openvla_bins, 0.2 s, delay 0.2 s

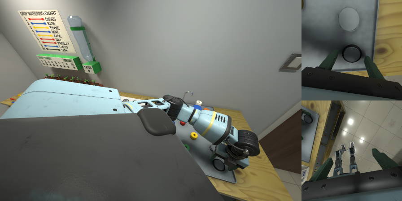R 292 289 56, 0 77 64, 41 58 -71, 110. L 356 318 511, -1 77 64, 84 35 -41, 73. Base. Head 66 39. Camera 607, 0 -77 -63

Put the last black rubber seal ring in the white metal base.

128 128 128 128 128 128 255 128 129 129 128 128 128 169 128 128 128 128 128
